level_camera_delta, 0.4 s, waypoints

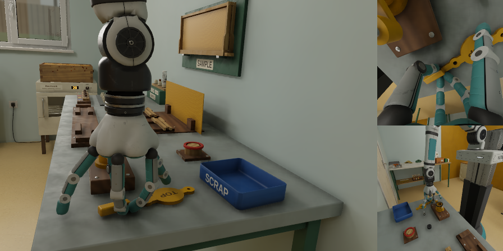R -92 240 431, 0 100 -1, 58 -1 -81, 17, tips 0 -17 146, 100 -33 140, 9 14 146, -9 14 146, -89 -29 145. Base. Camera 257, 1 24 97, 100 -6 0

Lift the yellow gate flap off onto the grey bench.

R499461501500499500524t500486500i509498493m509510500r492510500l484495491 B500500500
